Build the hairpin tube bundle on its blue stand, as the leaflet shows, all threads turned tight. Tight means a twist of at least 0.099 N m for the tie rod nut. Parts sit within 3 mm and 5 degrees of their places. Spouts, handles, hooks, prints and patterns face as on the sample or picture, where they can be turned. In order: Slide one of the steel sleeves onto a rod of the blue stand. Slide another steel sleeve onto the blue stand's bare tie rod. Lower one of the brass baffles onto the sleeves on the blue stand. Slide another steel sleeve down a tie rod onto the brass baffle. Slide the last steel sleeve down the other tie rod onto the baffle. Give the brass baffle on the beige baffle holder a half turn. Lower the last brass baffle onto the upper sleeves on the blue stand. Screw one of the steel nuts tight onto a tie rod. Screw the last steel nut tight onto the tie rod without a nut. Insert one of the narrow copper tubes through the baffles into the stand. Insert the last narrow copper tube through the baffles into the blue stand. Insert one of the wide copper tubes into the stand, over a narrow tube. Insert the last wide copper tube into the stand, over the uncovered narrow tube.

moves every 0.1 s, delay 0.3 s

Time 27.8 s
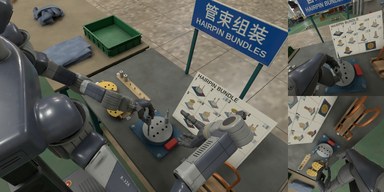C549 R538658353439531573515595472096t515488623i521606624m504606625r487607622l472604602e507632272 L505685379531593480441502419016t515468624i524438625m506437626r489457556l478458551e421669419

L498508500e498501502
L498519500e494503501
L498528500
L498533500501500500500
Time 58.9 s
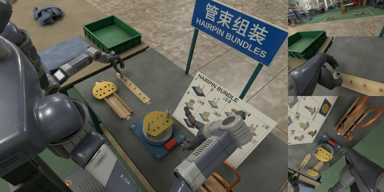C549 R538659354439530573514595472096t515464606i521630607m504631608r488631604l470624585e508632273 L461715499541591488472500404036t515479625i523427625m507428626r490460566l479461560e377678424

L498506499t500495500i500505500m500506500
Lt500495500i500505500m500503500
Lt500495500i500505500m500500499
Lt500499500i500505500
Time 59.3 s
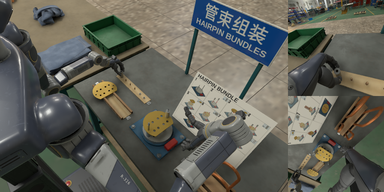C549 R538659354439530573514595472096t515464606i521630607m504631608r488631604l470624585e508632273 L461722499541590488472500404024t515473625i523434625m507436626r490460566l479461560e377678423

Lt500495499i500502499m500504499
Lt501490497i499504498m499507499r500499498l500499498
L499498500t502488496i499505498m499506498r500500497l501500497
L499488500r500500497l501500497e497498505
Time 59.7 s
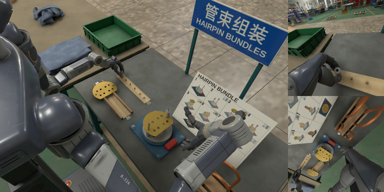C549 R538659354439530573514595472096t515464606i521630607m504631608r488631604l470624585e508632273 L460723499541590488472500404018t515470625i524438626m507438625r490460566l479461560e377678423

L500477498m500506497r500500497l501500497
L502470490500501500500t502489497i499506498m500507497r500500497
L505469479500502500500t502488497i499507498r500500497l500500498
L509475467501503501500t502486496m500508497r500500497l500500498
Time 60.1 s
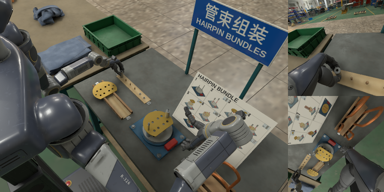C549 R538659354439530573514595472096t515464606i521630607m504631608r488631604l470624585e508632273 L461721499541591488472500404015t515469624i524438625m506439625r490460563l479461557e376678423

L513482457501504501500l500499498
L515485453500504500500r500499498l500499498
L514485453500505500500l500499498
L514485453501505501500
